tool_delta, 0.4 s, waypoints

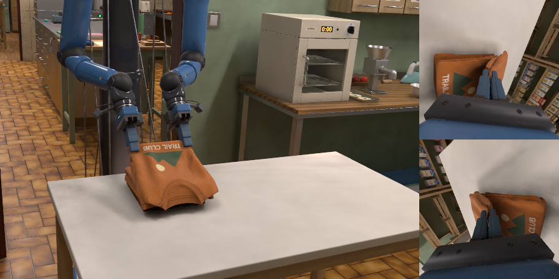R -201 497 1424, 28 77 -57, -34 64 69, 7. L -43 497 1501, 29 76 -58, 33 -65 -68, 7. Base. Camera 642, 2 30 95, 100 -6 0

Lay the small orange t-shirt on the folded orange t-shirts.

R500541505508500500499 L501459505493500500498 B500500500
